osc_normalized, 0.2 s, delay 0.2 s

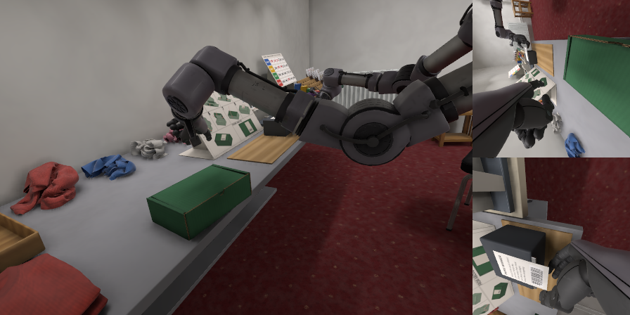R 586 -496 862, 62 79 0, 0 0 -100, 30, tips 15 24 124, 22 69 125, 5 69 126, -11 40 66, -27 38 60. L 775 156 961, 84 -8 -54, 21 96 19, 0, tips 31 -82 89, 30 -143 97, 5 -28 86, -10 -25 84, -25 -31 97. Base. Camera 367 690 1150, 39 -85 -36, -92 -38 -11

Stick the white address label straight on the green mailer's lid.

[0.002, 0.002, -0.001, 0.003, -0.004, 0.005, 0.38, 0.000, 0.000, 0.000, 0.000, 0.000, 0.000, 0.000, 0.000, 0.000, 0.000, 0.000, 0.000, 0.000, 0.000, 0.000, 0.000, 0.000, 0.000, 0.000, 0.000, 0.000, 1.00, 0.000, 0.000, 0.000, 0.000, 0.000, 0.000, 0.000, -0.007, -0.023, 0.000, -0.011, -0.018, -0.001, 0.009, -0.017, 0.000, 0.000, 0.000]
